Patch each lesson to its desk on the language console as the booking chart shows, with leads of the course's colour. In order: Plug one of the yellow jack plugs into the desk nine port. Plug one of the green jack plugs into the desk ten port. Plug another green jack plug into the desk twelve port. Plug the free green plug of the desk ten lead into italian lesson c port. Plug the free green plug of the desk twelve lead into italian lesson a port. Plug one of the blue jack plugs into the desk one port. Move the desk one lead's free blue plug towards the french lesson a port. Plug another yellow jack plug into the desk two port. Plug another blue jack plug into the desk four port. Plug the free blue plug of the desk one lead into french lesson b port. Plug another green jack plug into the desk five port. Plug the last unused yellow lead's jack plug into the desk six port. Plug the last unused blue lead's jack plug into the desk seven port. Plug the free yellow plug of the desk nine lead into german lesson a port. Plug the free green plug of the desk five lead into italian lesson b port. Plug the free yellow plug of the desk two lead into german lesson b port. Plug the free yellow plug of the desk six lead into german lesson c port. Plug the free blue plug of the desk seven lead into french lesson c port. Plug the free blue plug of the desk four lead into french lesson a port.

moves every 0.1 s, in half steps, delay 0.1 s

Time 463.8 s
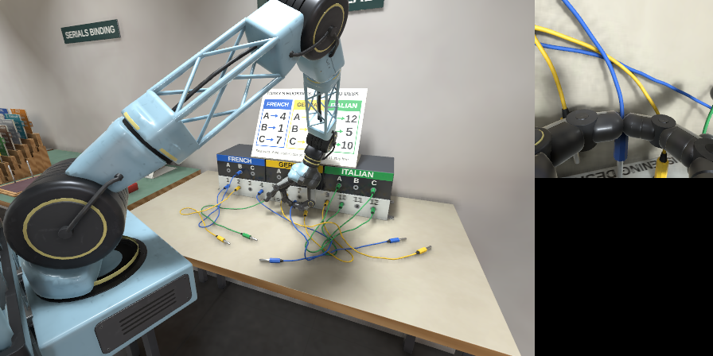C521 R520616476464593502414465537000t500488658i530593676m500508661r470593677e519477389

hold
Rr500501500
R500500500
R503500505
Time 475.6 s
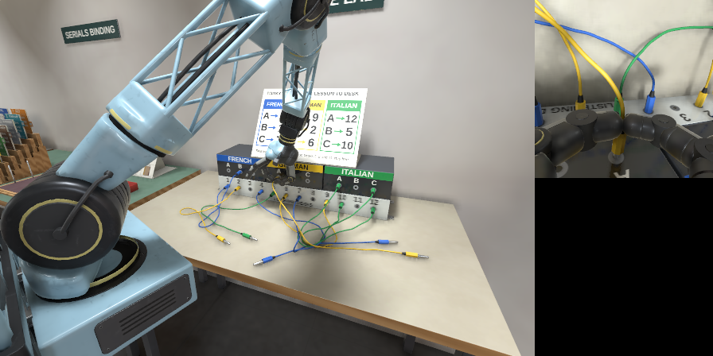C521 R503597492473593524412466532000t500487659i530595676m500509661r470602674e513465381

R516496532
R510498522
hold
hold
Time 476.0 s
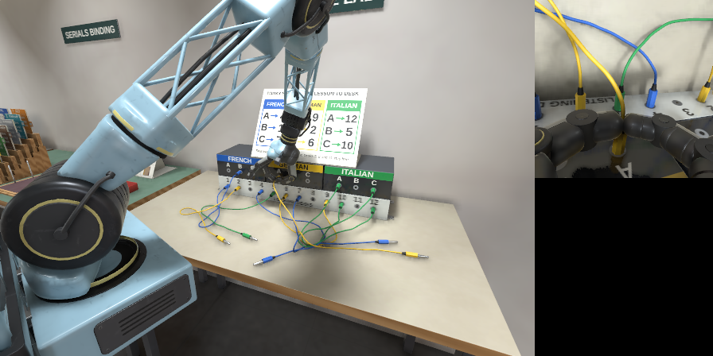C521 R504597494472593523412466532000t500487659i530595676m500509661r470602674e513467384

R503494505
R499494498
R497496495
hold
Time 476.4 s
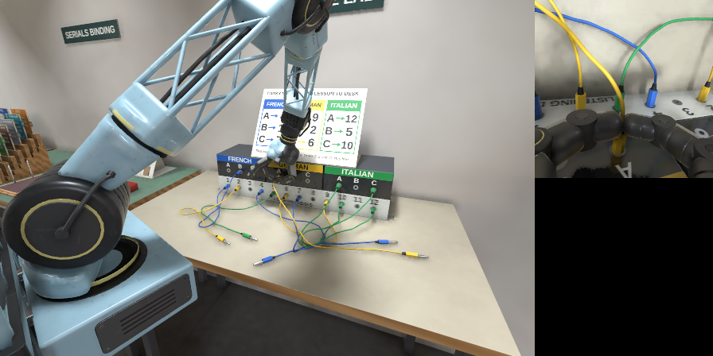C521 R504597494473593524412466532000t500487659i530595676m500508661r470602674e513466383

hold
R500496500t500514490i500502499m500479485r500503498
Rt500505495i500512494m500491492r500513491
R499496498t500496498i500522487m500505498r500520485
R496494491t500492499i500521487m500510499r500519486
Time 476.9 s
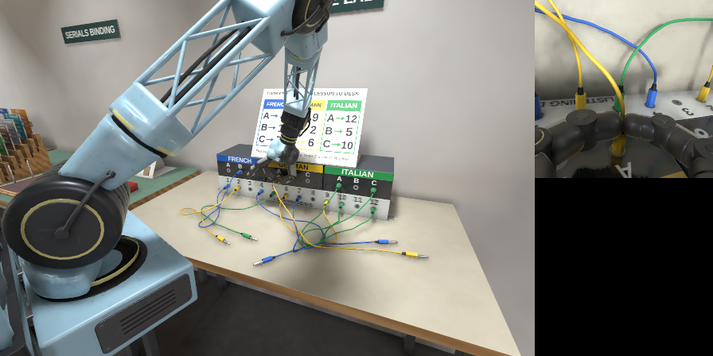C521 R504597494473593524412466532000t500487659i530601673m500508660r470604673e513466383

R494480471501504498500t500492499i500516489m500512500
R491466452499512498500t500493500i500510492m500508502r500508494
R480458432497530495500t500497500i500507494m500503501r500505496e454434441
R467462420494544492500i500505496r500505496e438422432
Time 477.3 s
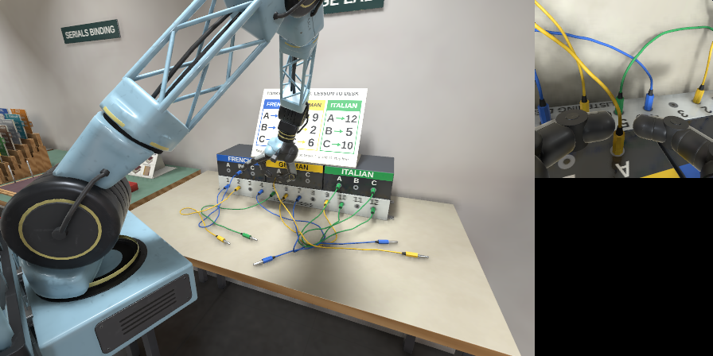C521 R503592487476594525414467538017t500479658i530621660m500519660r470617664e509460378

R459474419493552490500r500505496e423422449
R455486431492552491500t500501500r500505496e415430471
R455496439491550493500r500505496e407438492
R456502444491550493500e397444510
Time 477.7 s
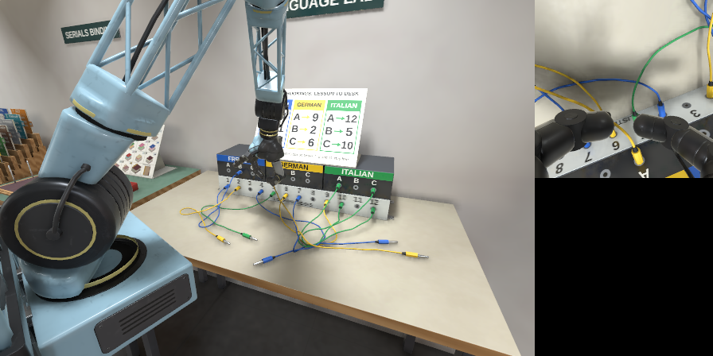C521 R494588471492596527432475569017t500479658i530625657m500519660r470622660e494444368

R457506446489548495500e394452520
R458508450489546495500r500502498e407464519
R462510452491546495500e430476513
R464512452490548497500e444482513
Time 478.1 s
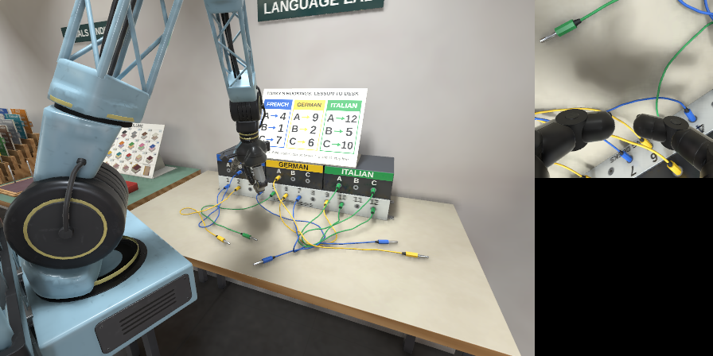C521 R486589460505598521461483590016t500479658i530625657m500519660r470623659e473434370

R463518454488548499500r500503497e450488521
R465524457488548499500e456494529
R467530455488548499500
R476540460490546499500
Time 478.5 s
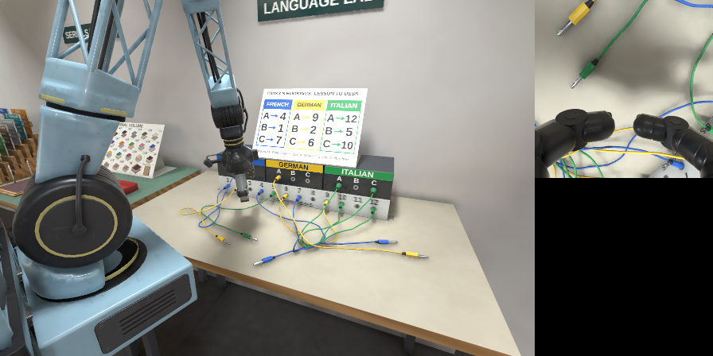C521 R478594449511599510495490599016t500479658i530625657m500519660r470622659e462431374

R483552464489542501500
R495552476491528502500
R502544486496514501500
R502524494
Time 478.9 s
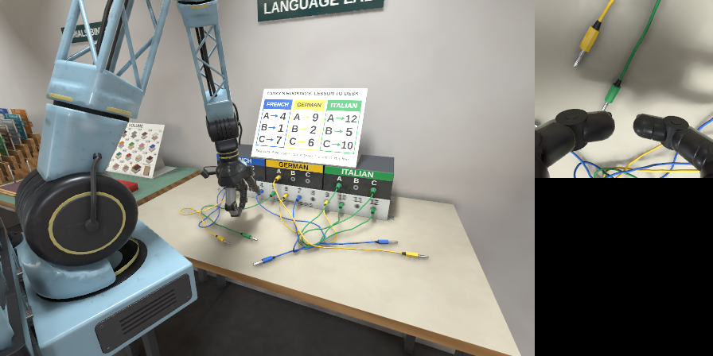C521 R476604443512599501521497598016t500479658i530625657m500519660r470622659e460434384

R501508498
hold
hold
R500518500
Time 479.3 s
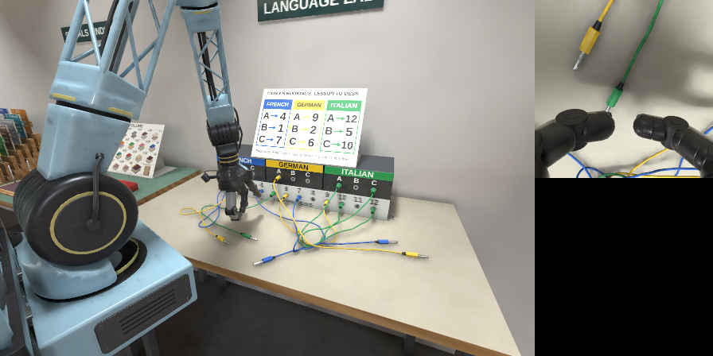C521 R476606442512599501522497597016t500479658i530625657m500519660r470622659e461436387

R499538498500502500500
R499554498500506500500
R497558497501508498500
R497556497501506498500
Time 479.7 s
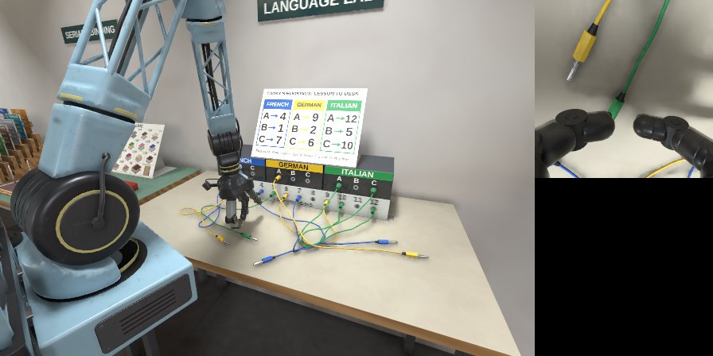C521 R476615442512599500525497597016t500479658i530625657m500519660r470622659e463439394

R499548498
R501534498
R500524500
R500514500
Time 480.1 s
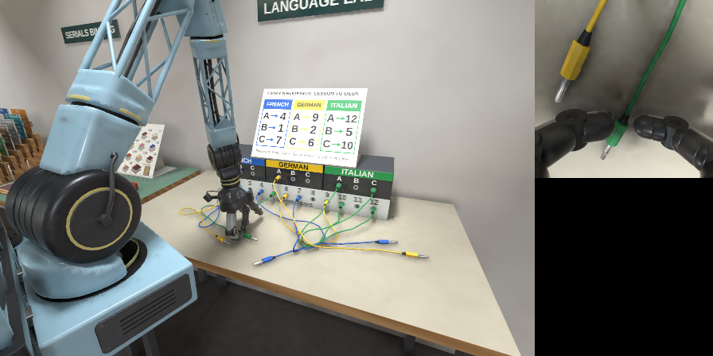C521 R475624441513599500527497596016t500479658i530625657m500519660r470622659e461445405

R500510500500502500500
hold
hold
R500504500t500501501m500498500r500502498
Rt500504501m500495500
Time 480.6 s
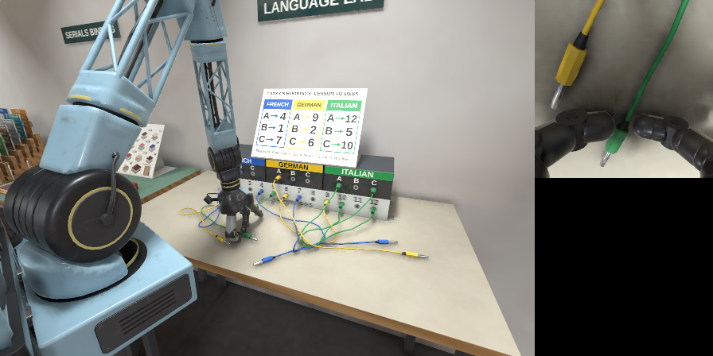C521 R475626441513599500528497596016t500480657i530625657m500519660r470622659e461446408

hold
Rm500495500
Rt500503501m500495500
R502502501t500503501
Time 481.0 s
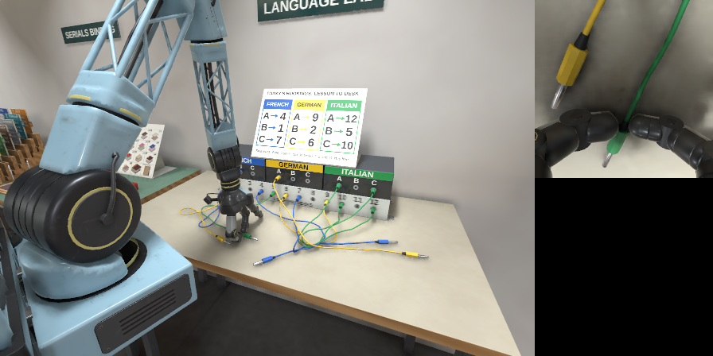C521 R475626441513599500528497596008t500483657i530625657m500514660r470621660e461446408

R502500501t500500499i500499501m500497499
R502498501t500505497i500494505m500490494r500500499
R500492500t500509493i500493506m500483488r500497503
R500482500t500508495i500493506m500487491r500493506
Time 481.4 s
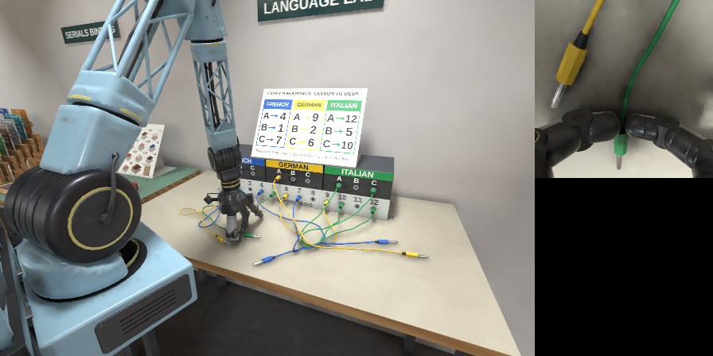C521 R475625441513599500528497596003t500485657i530624658m500510659r470621661e461446408

R502464501500496500500t500506498i500492506m500491496r500492506
R506448502502490501500i500492506m500493497r500492506
R520438502501482502500t500506498i500492506m500491496r500494504
R535434502501474504500t500504498i500492505m500494497r500497502e526468418
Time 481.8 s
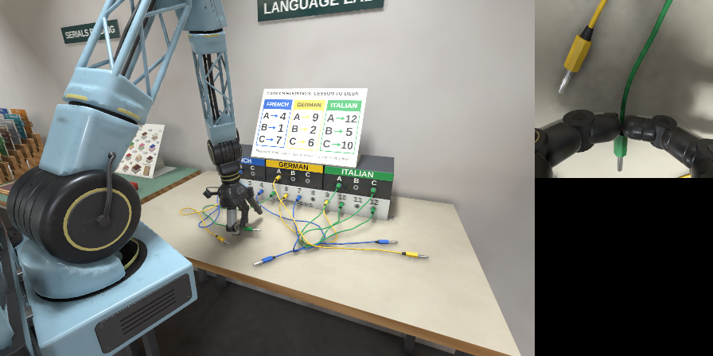C521 R476618442513599501524496597000t500485657i530614665m500509658r470612667e462442400

R548436501500472506500t500502499m500497499r500503498e520472423
R552446498500470506500i500499500r500504497e519480435
R561456499500470506500i500504497r500506496e521488448
R566460500498470506500i500507496r500506495e520492458
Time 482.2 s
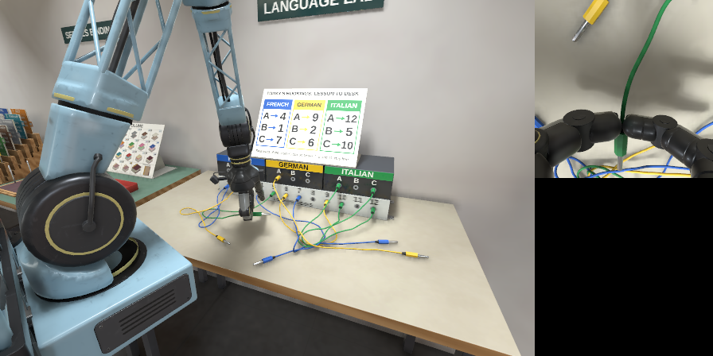C521 R485605442509600504504496600000t500485657i530607670m500509659r470612668e466436384

R571464500498468506500i500506496r500504497e520496466
R577466499498468506500t500503499i500505497m500496498r500503497e522500473
R585470500498466506500i500502499m500495498r500499500e532506474
R589472501498464506500t500504498i500501500
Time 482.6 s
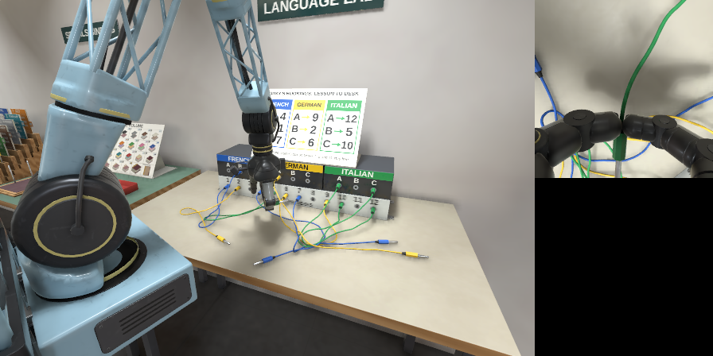C521 R499597442504600505481496598000t500486657i530614666m500509659r470617664e470435376

R596476500498462506500m500493497r500497502
R604480501498460506500t500505498i500502498m500493496r500497502
R610486502496458505500i500502498m500492496
R611490505496458505500t500506497m500491495r500497502
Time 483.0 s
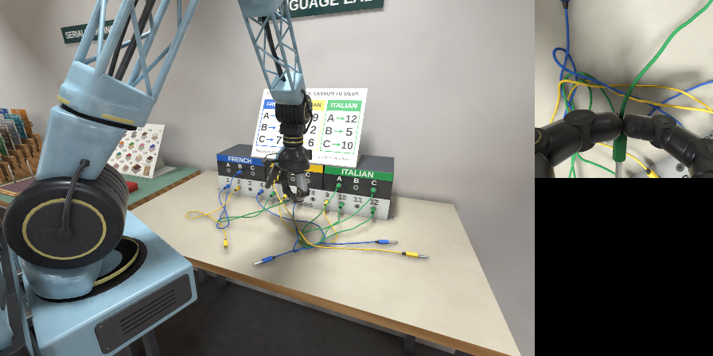C521 R520592442498600504454496589000t500486657i530615665m500508659r470614665e482439370

R609496506496458505500t500506497i500502498m500490495r500497502
R610500509494458505500t500507497m500489494r500497502
R608508516494456505500
R605516524494456505500t500508495i500504497m500487492r500497502
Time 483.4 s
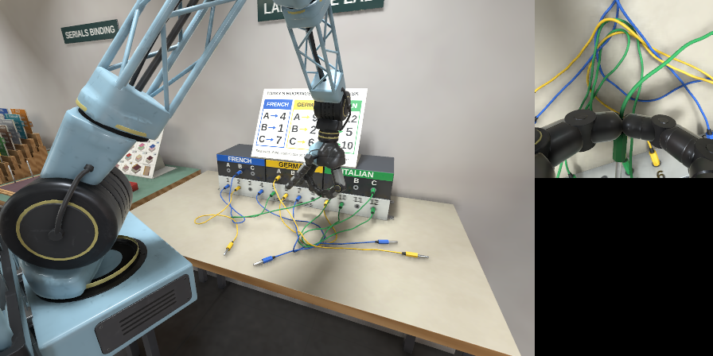C521 R543590443493600500428495570000t500487658i530611668m500508660r470611667e499449368

R596522528495460503500
R577524535496466501500t500509495i500503497m500486491r500497502
R555522539496476499500m500485491r500497502
R533518539498486499500t500510494i500502499m500484490r500496502
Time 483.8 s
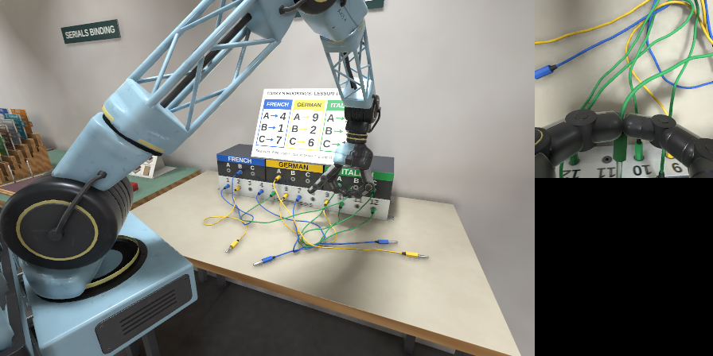C521 R564594449490599494411494545000t500487658i530612668m500508660r470608669e515464372

R519512528i500503498r500496502
Rt500511494i500502498m500483489r500495503
Rt500508495i500498501m500487492r500493504
Rt500507496i500497502m500489493r500493504
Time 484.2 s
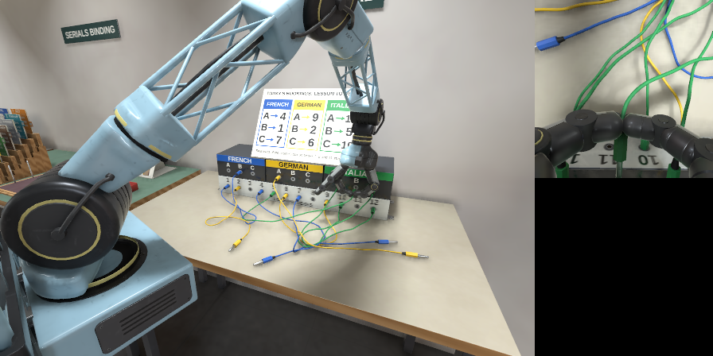C521 R569597455490599492408494540000t500487658i530612668m500508660r470604671e519471377

R500500500501500498500i500493504r500493503
Ri500493504
hold
R501500502i500494503r500499501
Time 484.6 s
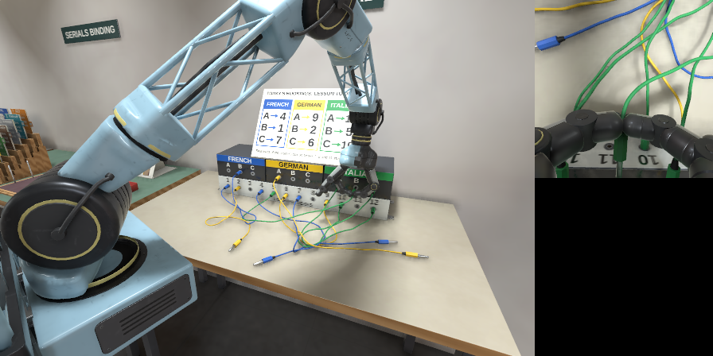C521 R569597455491599492408495540000t500487658i530605671m500508660r470595676e519470377

R504504507
R505508510i500495503
R505506510i500495502
R504504514498502499500
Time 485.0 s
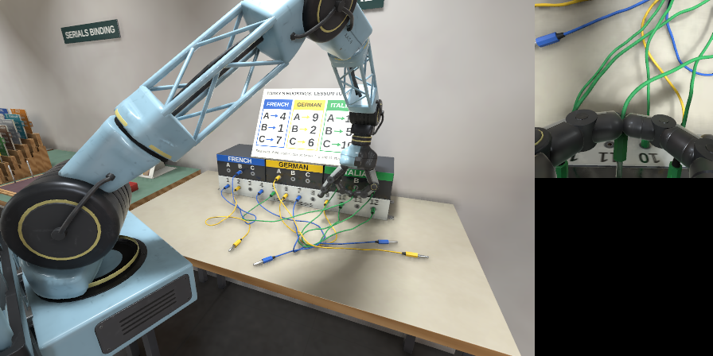C521 R569598456491599492408495540000t500487658i530600674m500508660r470595676e519471378

R507508521
R508506521505498497500i500498501
R505496510516494494500
R502484501526494491500t500508495m500486492
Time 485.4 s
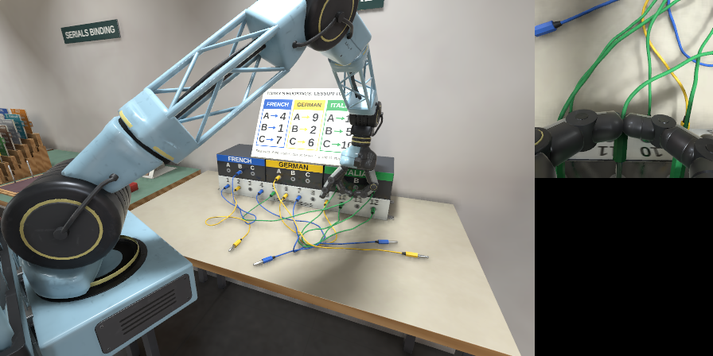C521 R571600460492599493408495540000t500487658i530596676m500508660r470595676e520474381

R500486500531494488500t500510494m500484490
R501492502526494491500t500511493m500482488
R503494505514496496500t500513491m500480486
R504496509t500515490m500477484
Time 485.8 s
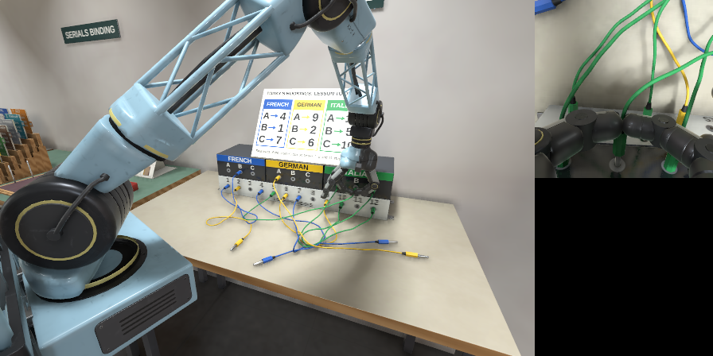C521 R571598460499599510407495535000t500487659i530594677m500509660r470595677e519467371

hold
Rm500476484
hold
hold
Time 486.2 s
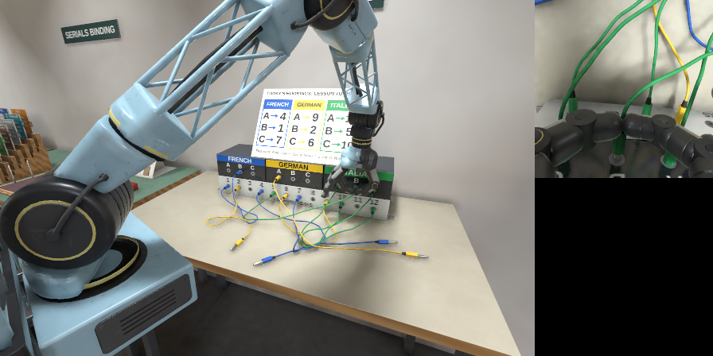C521 R572597461499599512406495535000t500487659i530594677m500508661r470595677e519468370

R505498512
R508498521t500516489m500476483
R512498531
R513496533
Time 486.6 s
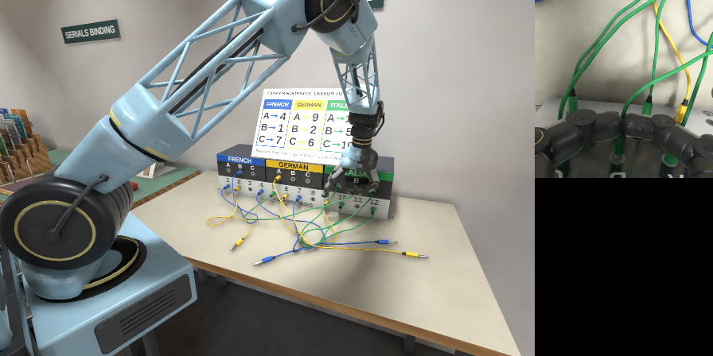C521 R572598462499599511406495535000t500487659i530594677m500508661r470595677e520469371

R510498524
R508496517
hold
hold
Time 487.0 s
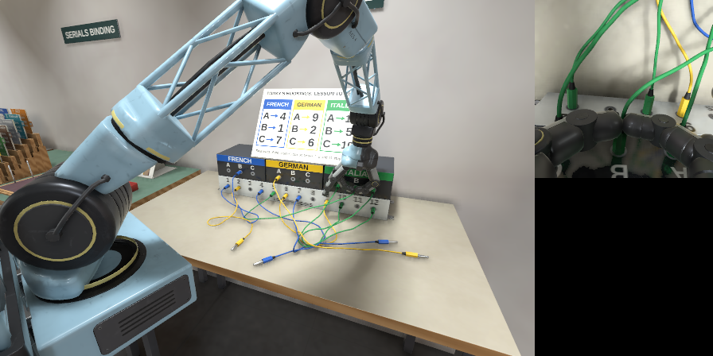C521 R573598465498599511406495535000t500487659i530594677m500509661r470595677e520470373

R503496505
R497496497
R497498495
hold
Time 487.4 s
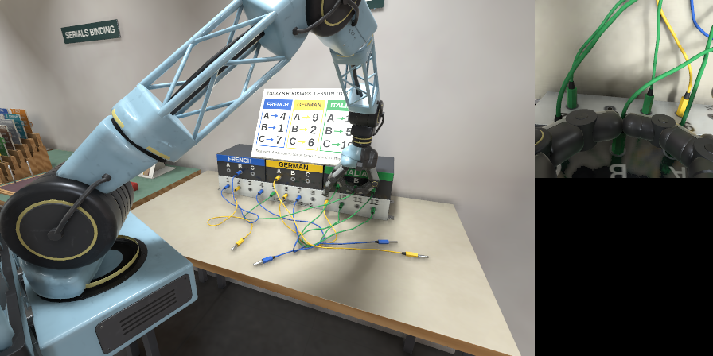C521 R573597465499599512406495534000t500487659i530594677m500508661r470595677e520469373

hold
hold
Rt500515490i500503498m500479485r500503498
R499498498t500506495i500515492m500491492r500514492
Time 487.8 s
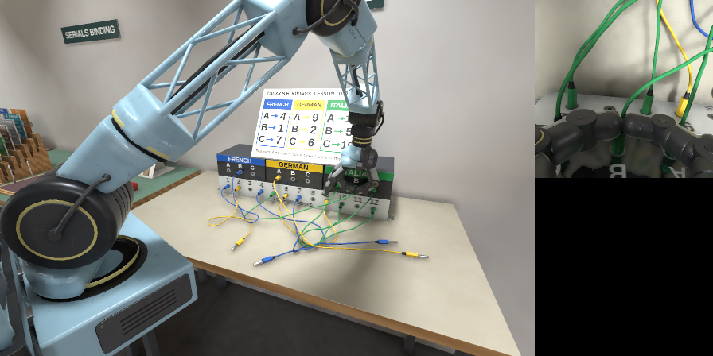C521 R573598465499599512406495534000t500487659i530594677m500508661r470595677e520469373

R497498495t500496499i500524486m500505498r500524485
R495494488500502500500t500492500i500522486m500510499
R486480475500508500500t500491500i500515489m500512500r500515490
R476466466501518498500t500494499m500508501r500509493
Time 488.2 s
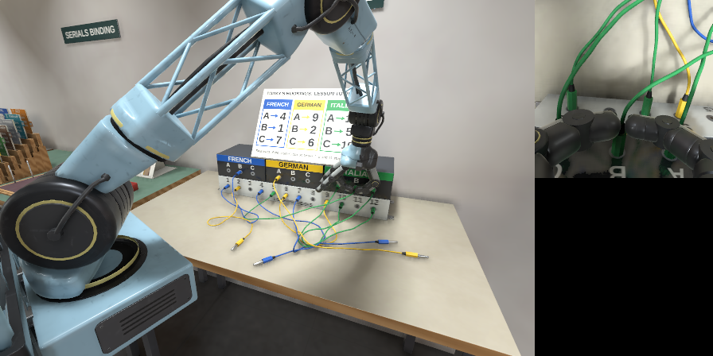C521 R572597463499599512407495536007t500483659i530617663m500513659r470616663e519468372

R455460460501538498500i500509492r500507495
R437464459500558500500t500500499
R425474464500570500500i500505496
R421482469500572500500i500504496
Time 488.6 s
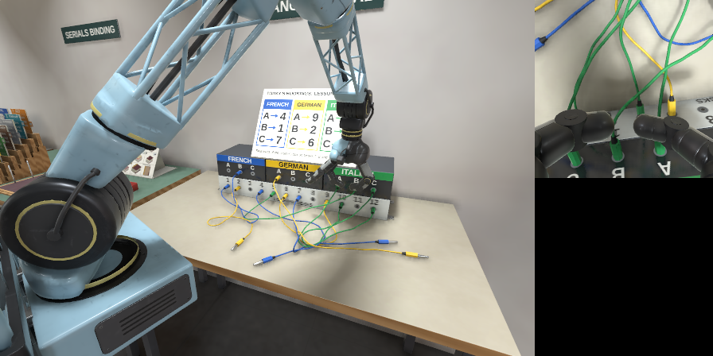C521 R562589455504599512423495564017t500479657i530622659m500519660r470625657e508455369

R417488476500572500500
R417492478500570500500i500502498
R416498480500570500500
R416500482498570501500
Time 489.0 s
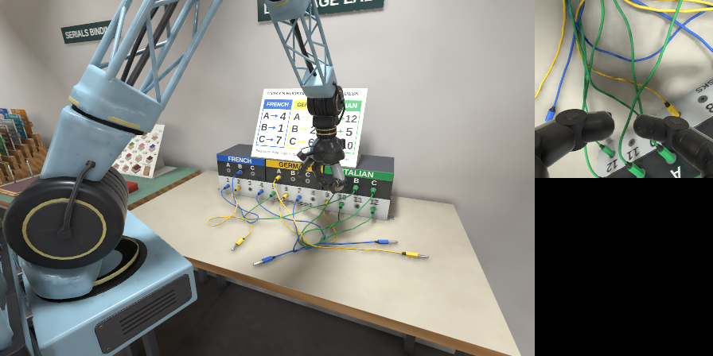C521 R544587449510599509467495594017t500479658i530625656m500519660r470625657e488443373

R413502483498572501500
R413504485498572499500
R413506485498570499500
R413506485500570500500
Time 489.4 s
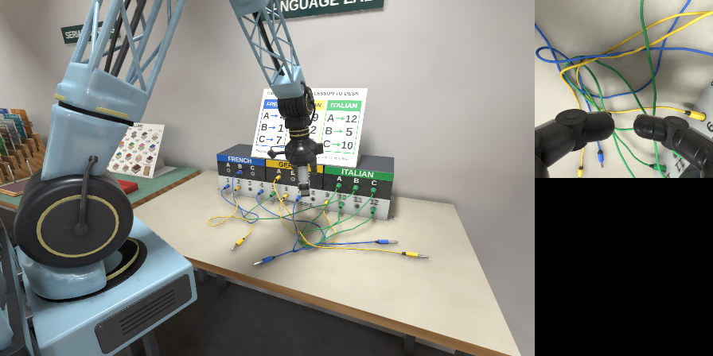C521 R526588445513599502520495598017t500479658i530625656m500519660r470625657e472436379

R415508486499570502500
R415510486499570502500
R417514486498570501500
R417514486498572499500
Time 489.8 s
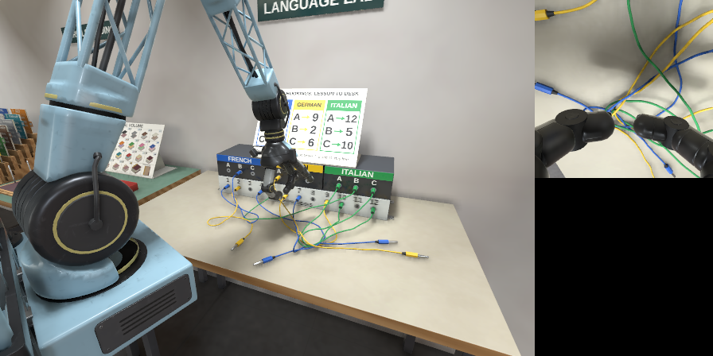C521 R508590442512599495567496574017t500479658i530625656m500519660r470625657e459433382

R419516485500572500500
R421520486499572502500
R425528485499572502500e482502518
R431532486499570502500
